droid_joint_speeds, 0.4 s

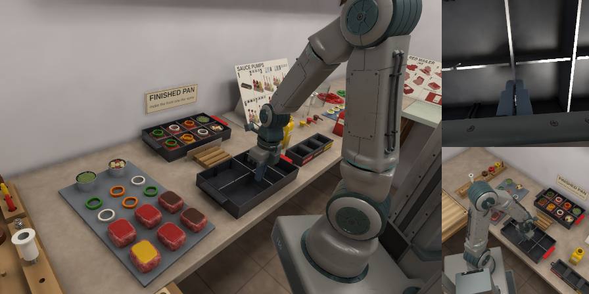R joints 45 11 -24 141 9 29 -22, 180 -284 49, 0 0 -100, -82 -57 0, 2. Torso joints 503. Base. Camera 473 369 578, -19 -83 -53, -98 15 12

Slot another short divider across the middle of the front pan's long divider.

[0.02, 0.05, 0.02, 0.01, 0.05, -0.05, -0.04, 1.00, 0.000, 0.000, 0.000, 0.000]
